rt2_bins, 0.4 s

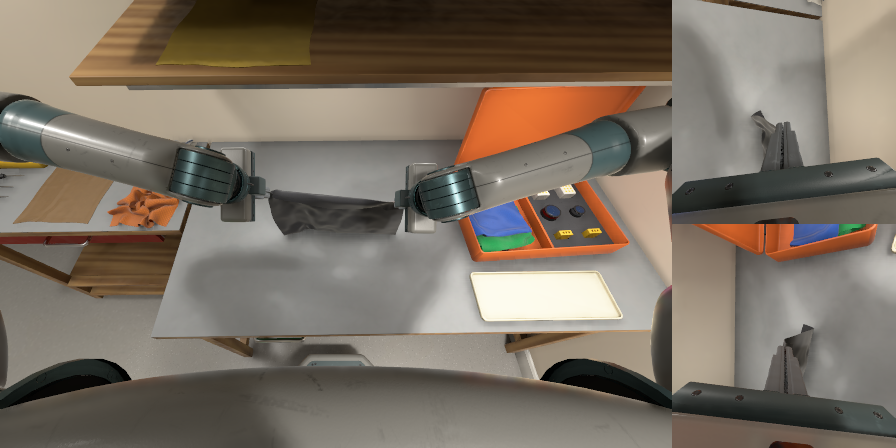R 523 -155 994, 55 4 -83, -83 1 -55, 2. L 526 169 1027, 55 -6 -83, 83 -1 55, 2. Base. Head 0 58. Camera 125 0 1539, 53 0 -85, 0 -100 0

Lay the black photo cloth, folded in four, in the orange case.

0 103 129 107 128 154 128 251 103 129 106 130 153 128 254 128 128 128 128 128
